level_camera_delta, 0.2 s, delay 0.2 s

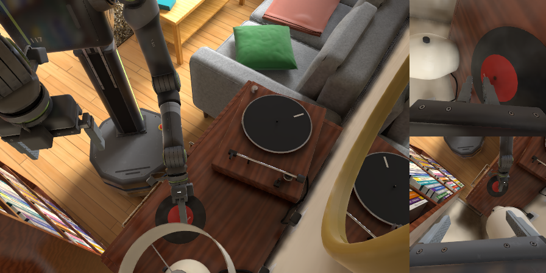R -264 465 247, 0 100 0, 99 0 15, 110. L -92 968 244, 12 58 -81, -8 82 57, 20. Camera 998, -2 87 50, 100 2 0

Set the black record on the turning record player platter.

R500500500 L494509521
